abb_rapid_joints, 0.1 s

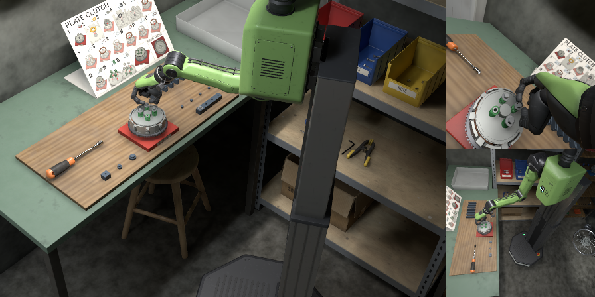R joints 0 12 100 -65 20, 488 -249 966, 0 0 -100, 96 -28 0, 0, tips 8 36 106, 27 55 108, 7 44 70, -10 42 62. Torso joints 931. Base. Camera -66 1304 2317, 13 -71 -69, -98 -21 4
MoveAbsJ [-0.1,11.7,100.2,-64.8,20.1], vmax, fine, tool0;
g_MoveTo 0.0;
Set_thumb [7.9,35.5,106.1];
Set_index [27.0,55.2,108.0];
Set_middle [6.9,44.0,70.5];
Set_ring [-10.2,41.6,62.1];
Set_torso [930.6];
Set_base [0.0,0.0,0.0];

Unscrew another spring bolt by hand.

MoveAbsJ [0.0,11.7,100.1,-64.7,20.1], vmax, fine, tool0;
g_MoveTo 3.3;
Set_thumb [14.1,32.7,106.1];
Set_index [21.9,59.1,108.1];
Set_middle [6.8,44.1,69.8];
Set_ring [-10.2,41.6,61.8];
